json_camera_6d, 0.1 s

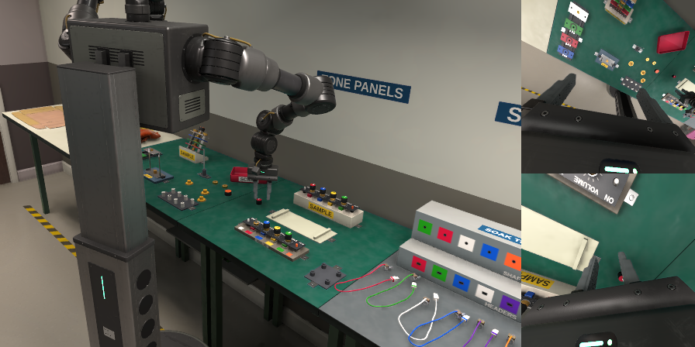R 5 84 1632, -4 93 37, -100 -7 7, 37. L -438 -492 1843, -3 92 38, 88 20 -43, 110. Base. Camera 778, 3 -92 -38
{"right": {"position": [0.005, 0.084, 1.632], "rotation": [-0.093, 0.370, -0.924, -0.995, -0.067, 0.073], "gripper": 0.037}, "left": {"position": [-0.438, -0.492, 1.843], "rotation": [0.471, -0.322, 0.821, 0.881, 0.204, -0.426], "gripper": 0.110}, "base": [0.000, 0.000, 0.000]}

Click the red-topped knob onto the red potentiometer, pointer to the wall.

{"right": {"position": [-0.001, 0.073, 1.686], "rotation": [-0.092, 0.374, -0.923, -0.995, -0.064, 0.074], "gripper": 0.037}, "left": {"position": [-0.438, -0.492, 1.843], "rotation": [0.471, -0.321, 0.821, 0.881, 0.204, -0.426], "gripper": 0.110}, "base": [0.000, 0.000, 0.000]}
